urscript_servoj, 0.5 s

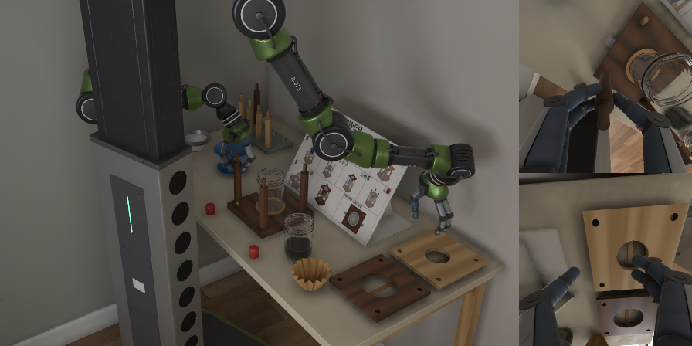R joints 52 23 60 32 -106 58, 416 -567 100, -2 -2 -100, -30 -95 2, 74, tips 0 -46 146, 12 45 147, -12 45 147. L joints -47 -25 122 22 -64 145, 247 -10 158, 0 1 -100, 20 -98 -1, 14, tips 0 16 145, 12 -15 147, -12 -15 146. Torso joints 749. Base. Camera -1065 -1110 1170, 68 52 -52, 61 -79 0
servoj([0.9100, 0.4048, 1.0530, 0.5559, -1.8491, 1.0154]) # right
rq_move(106) # right
set_thumb([0.000, -0.046, 0.146]) # right
set_index([0.012, 0.045, 0.147]) # right
set_middle([-0.012, 0.045, 0.147]) # right
servoj([-0.8199, -0.4296, 2.1332, 0.3784, -1.1179, 2.5239]) # left
rq_move(227) # left
set_thumb([0.000, 0.016, 0.145]) # left
set_index([0.012, -0.015, 0.147]) # left
set_middle([-0.012, -0.015, 0.146]) # left
set_torso([0.749])
set_base([0.000, 0.000, 0.0000])

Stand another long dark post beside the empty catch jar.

servoj([-0.8228, -0.4296, 2.0942, 0.3842, -1.0809, 2.5101]) # left
rq_move(255) # left
set_thumb([0.000, 0.004, 0.140]) # left
set_index([0.012, -0.003, 0.142]) # left
set_middle([-0.012, -0.004, 0.142]) # left
set_base([0.000, 0.000, 0.0001])
